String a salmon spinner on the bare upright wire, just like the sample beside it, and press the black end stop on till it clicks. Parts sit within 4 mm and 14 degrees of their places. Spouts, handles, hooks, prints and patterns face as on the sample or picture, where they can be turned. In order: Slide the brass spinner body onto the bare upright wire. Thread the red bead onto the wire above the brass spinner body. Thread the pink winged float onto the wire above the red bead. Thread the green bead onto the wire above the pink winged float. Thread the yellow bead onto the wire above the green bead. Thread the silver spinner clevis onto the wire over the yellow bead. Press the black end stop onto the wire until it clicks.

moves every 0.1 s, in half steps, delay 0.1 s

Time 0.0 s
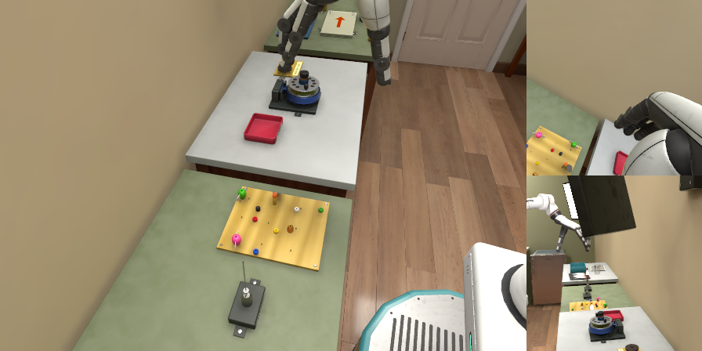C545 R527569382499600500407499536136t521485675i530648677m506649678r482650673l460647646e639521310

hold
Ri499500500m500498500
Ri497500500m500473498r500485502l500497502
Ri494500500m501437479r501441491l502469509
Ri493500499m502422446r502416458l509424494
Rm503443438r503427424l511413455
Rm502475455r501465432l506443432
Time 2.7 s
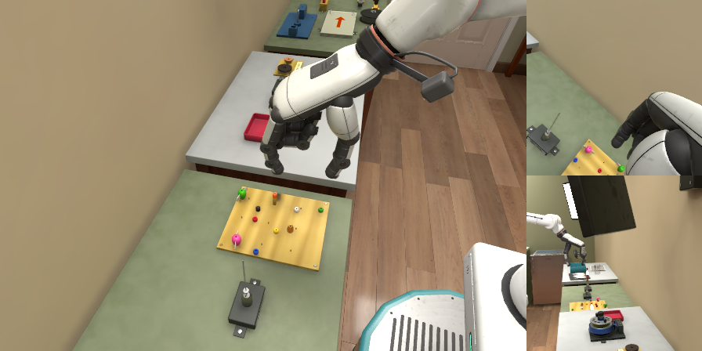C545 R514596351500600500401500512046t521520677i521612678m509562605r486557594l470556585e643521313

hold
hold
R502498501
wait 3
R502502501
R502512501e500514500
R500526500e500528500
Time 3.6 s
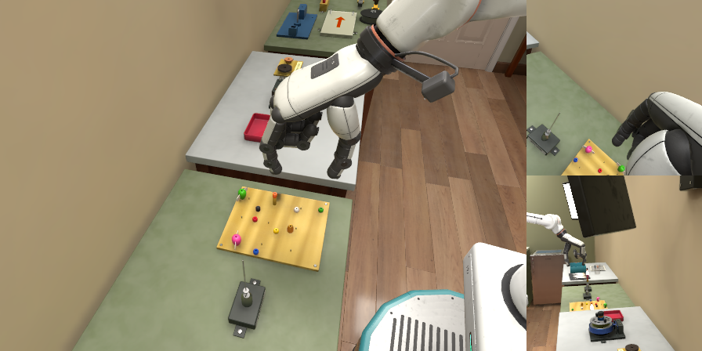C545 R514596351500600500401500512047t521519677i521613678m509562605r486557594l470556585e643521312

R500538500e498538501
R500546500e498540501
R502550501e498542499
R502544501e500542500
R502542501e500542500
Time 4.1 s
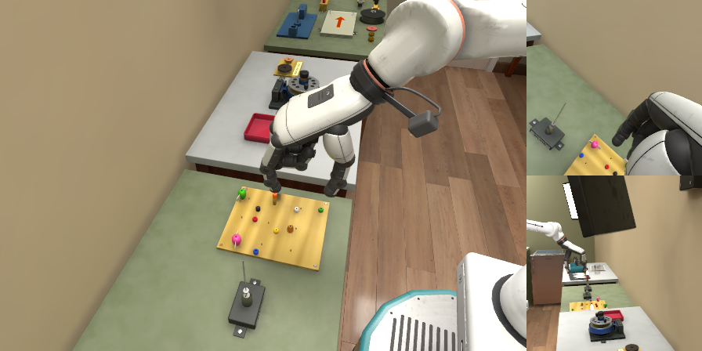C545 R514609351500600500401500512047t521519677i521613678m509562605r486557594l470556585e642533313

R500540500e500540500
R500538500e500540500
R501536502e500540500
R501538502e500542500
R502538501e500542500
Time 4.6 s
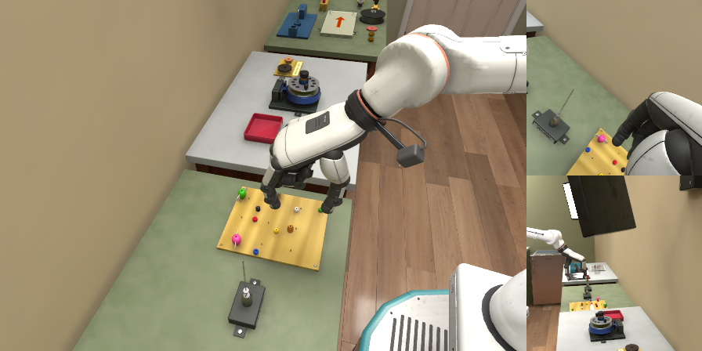C545 R514620351500600500401500512047t521519677i521613678m509562605r486557594l470556585e642544313

R500540500e500542500
R500540500e500542500
R500542500e500542500
R502536501e500542500
R502524501e502538499
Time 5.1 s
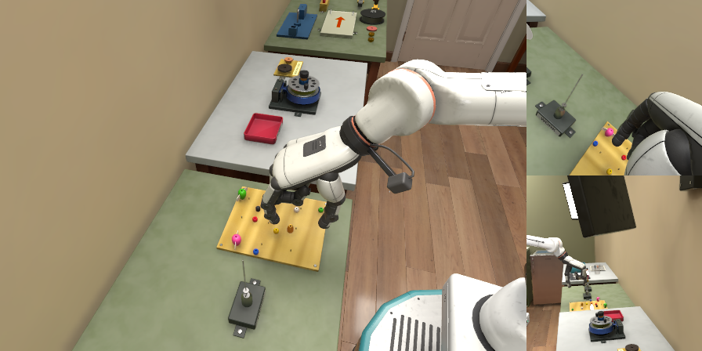C545 R514631351500600500401500512047t521519677i521613678m509562605r486557594l470556585e642554313

R502510501e500522500
hold
hold
hold
hold
R500510508500508500500i500499499
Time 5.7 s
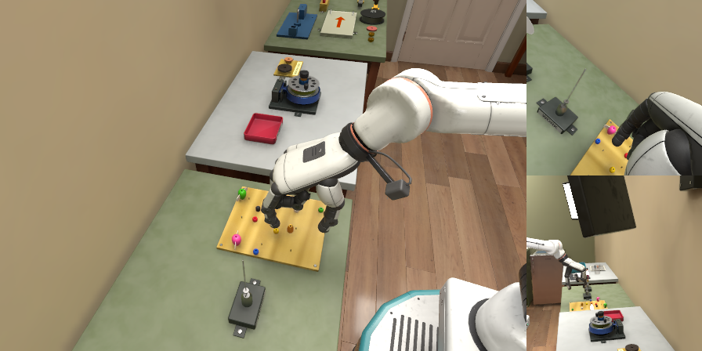C545 R514633351500600500401500512047t521519677i521613678m509562605r486557594l470556585e643559312

R497520518500516500500t500504494i500493488
R497526524500524500500t501510485i502488478
R498528529500530500500t501510482i502490481
R498528529500532500500t500503491i502491490
R497528526502534501500t501504491i501490498
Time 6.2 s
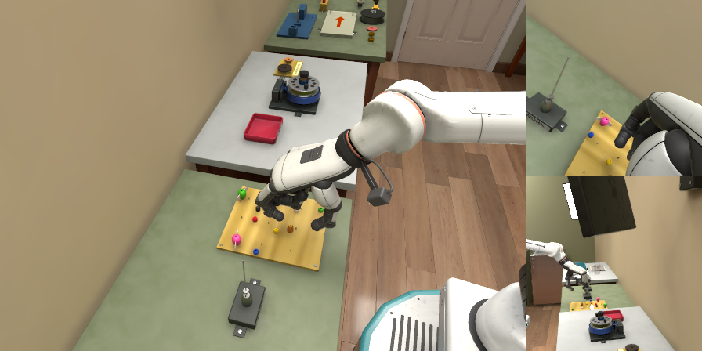C545 R514638356500600499404500528031t523529664i523601658m509562605r486557594l470556585e641558313

R497524524502534501500t502508495i501494500
R497524524502534501500t502512495i501495500
R497528524502534499500t501509498
R497532526502534499500t499496501i500497499
R497540526502528501500t500502498i501491497m500500497r500500497l500500497
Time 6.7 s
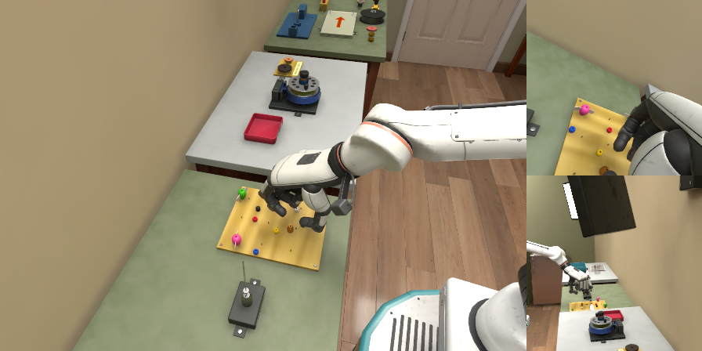C545 R513645362500600499418501557016t524540655i525592657m509562605r486557594l470556585e637558315

R497548526502520501500t500502500i499499500m500500501r500499500l500499500
R499544516502510499500t501505498i500498499m500499500r500500499l501500500
R500532506t500502500i499504501m500500502r500500502l500500502
R501516502t500501500
hold
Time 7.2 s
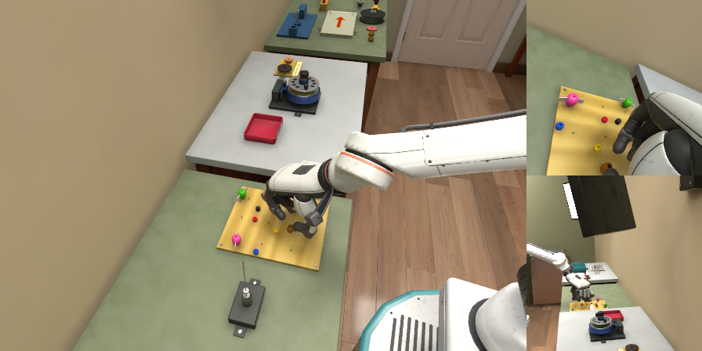C545 R512656367501600499428501570012t524542654i525589656m509561605r486557593l470555584e631557318

R502498501
Rl501500500
R502502501t500503500i500498500
R504508499t500505500i500496500
R504514499i500496500
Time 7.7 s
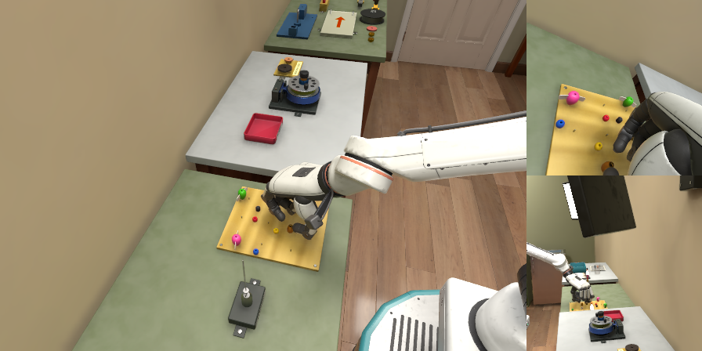C545 R512657368500600500428500569011t524544654i525590656m509562605r486557594l470556585e631557318

R504516499t500503500i501495500
R504516501t500502500i501495500
R502512501t500502500i501495500
R502506501t500503500i500495500
Rt500503500i500495500
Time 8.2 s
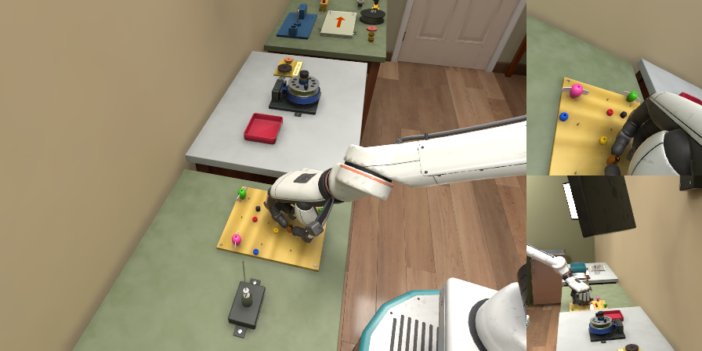C545 R512661367501600500428500569003t524548654i526583656m509562605r486557594l470556585e630557318

Rt500499500i499500500
Rt500501499i500499499m500500499r500500498l500500498
R500502500t501502498i501498498m500499495r500500496l501500496
Rr500500496
Rt500503499i500497499m500500495r500500496l501501496
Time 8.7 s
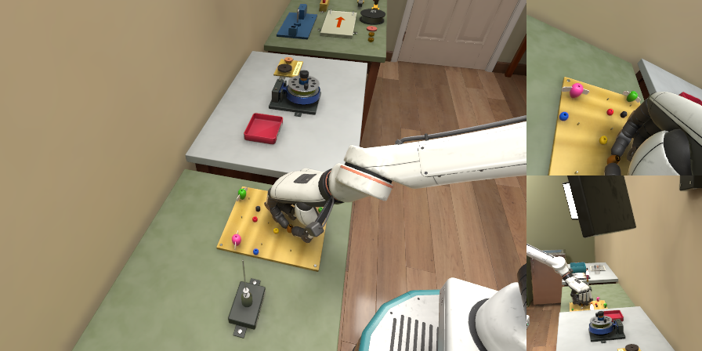C545 R512662367500600500428500569001t524549654i526581656m509561602r486557591l470556582e630557318

R502498501m500500495r500500496l501501496
R502488501r500500496
R501476498m500500496r500501496l500501497
R494458492m500501496r500501497l500501497
R489444480500498500500
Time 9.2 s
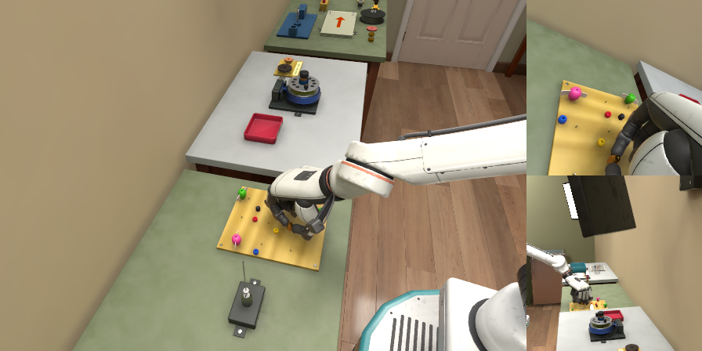C545 R512658367500600500428500569001t524549654i526581656m509561596r486557585l470557577e631557318

R478434460500490500500t501503499m500501498r499502498
R469428441500480500500i501497499m500501499l500501499
R462430431498474499500m500501499r499502498
R459430426498468499500
R458434423498464499500i500496499m500500499
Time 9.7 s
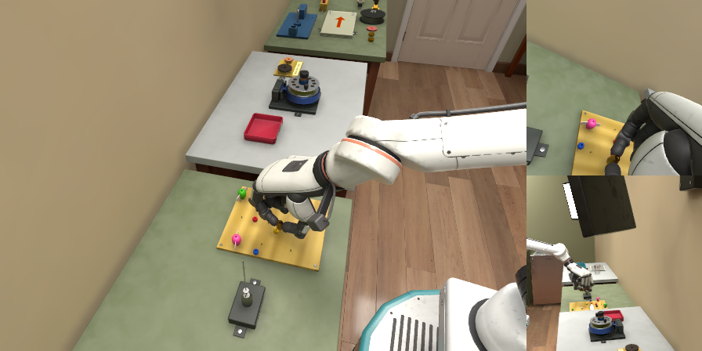C545 R505640353500600501418500557001t524549654i526581656m509563592r486559583l469559575e634557317

R459434424498464499500
R458432423498466501500
R458432423498468501500
R462442431498476501500
R464456438496484501500
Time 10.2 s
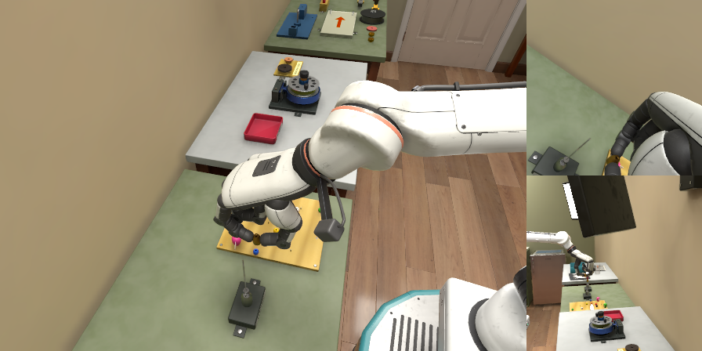C545 R494622332500600501405500530001t524549654i526581657m509563592r485560582l469559575e630557318

R475482455496492501500
R488506476498496499500
R496512493
hold
hold
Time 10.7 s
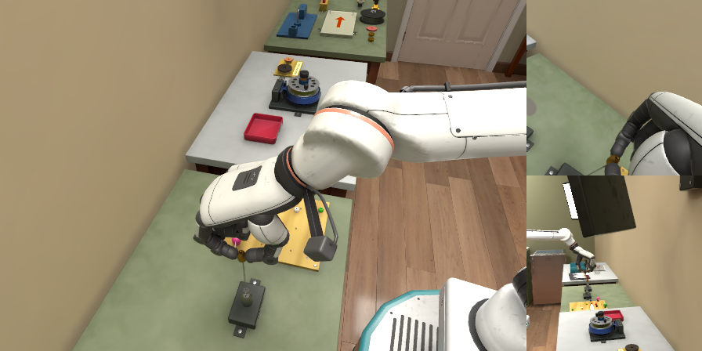C545 R489620324501600500403501524001t524549654i526581657m509563592r485560582l469559575e625557318

hold
R502500501499500502500
R502504501
R502506501
R502508501
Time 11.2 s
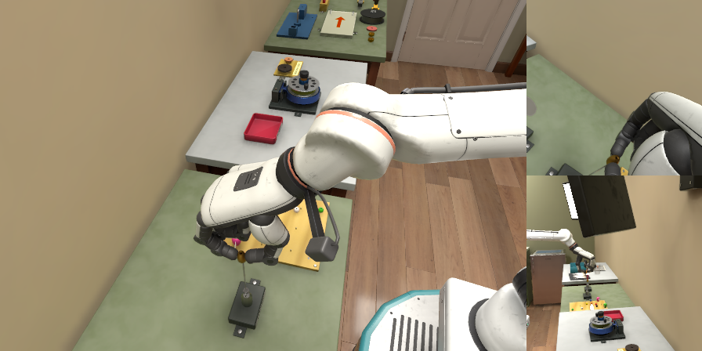C545 R489621324500600500403500524001t524549654i526581657m509563592r485560582l469559575e626557318

R502508501
R502508501
R501506502
hold
R502498501
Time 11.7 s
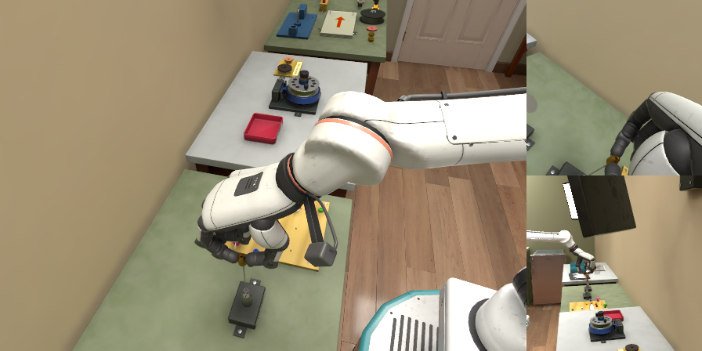C545 R489623324500600500403500524001t524549654i526580657m509563592r485560582l469559575e626557318

hold
Rt500502500i500498499m500500502r500500501
R502504501m500500503r500500502l501499502
R502514501m500500504
R501530502r500500502l501499502
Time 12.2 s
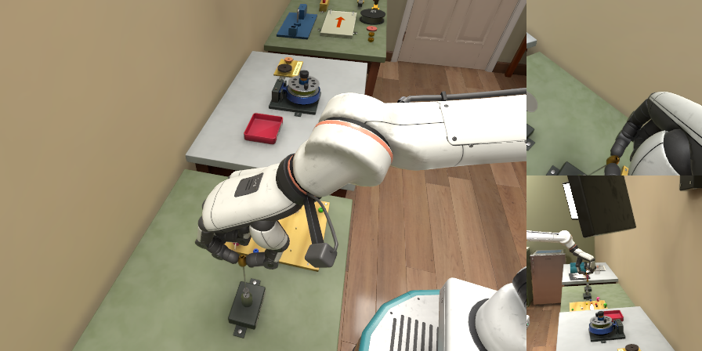C545 R489624324500600500403500524002t524549655i526581657m509563594r486559584l469558576e626557318

R501544502
R500552500
R500556500
R502556501
R501552502
